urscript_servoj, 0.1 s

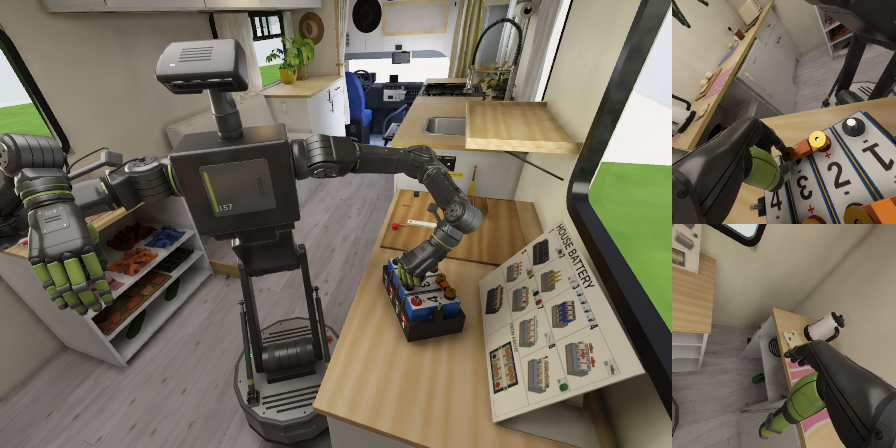R joints 86 63 -46 129 -92 95 -139, 380 -210 382, 0 -1 -100, 92 39 0, 96, tips 15 -12 123, 21 106 124, 4 106 125, -13 107 122, -28 104 102. L joints -39 73 34 107 112 -81 -84, 290 405 129, 2 0 -100, -6 100 0, 4, tips 20 -36 123, 15 -65 125, 7 -45 63, -10 -43 56, -22 -42 51. Torso joints 457. Base. Camera 830 136 726, -82 12 -56, 19 98 -7
servoj([1.4991, 1.0941, -0.8064, 2.2557, -1.5974, 1.6613, -2.4259]) # right
rq_move(0) # right
set_thumb([0.015, -0.012, 0.123]) # right
set_index([0.021, 0.106, 0.124]) # right
set_middle([0.004, 0.106, 0.125]) # right
set_ring([-0.013, 0.107, 0.122]) # right
set_little([-0.028, 0.104, 0.102]) # right
servoj([-0.6876, 1.2731, 0.5978, 1.8683, 1.9600, -1.4152, -1.4577]) # left
rq_move(245) # left
set_thumb([0.020, -0.036, 0.123]) # left
set_index([0.015, -0.065, 0.125]) # left
set_middle([0.007, -0.045, 0.063]) # left
set_ring([-0.010, -0.043, 0.056]) # left
set_little([-0.022, -0.042, 0.051]) # left
set_torso([0.457])
set_base([0.000, 0.000, 0.0000])

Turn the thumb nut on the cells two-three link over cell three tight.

servoj([1.4984, 1.0935, -0.8072, 2.2545, -1.5985, 1.6607, -2.4268]) # right
servoj([-0.6895, 1.2740, 0.5995, 1.8721, 1.9602, -1.4249, -1.4572]) # left
rq_move(255) # left
set_thumb([0.020, -0.074, 0.100]) # left
set_index([0.027, -0.014, 0.092]) # left
set_little([-0.021, -0.041, 0.051]) # left
set_base([0.000, 0.000, -0.0002])
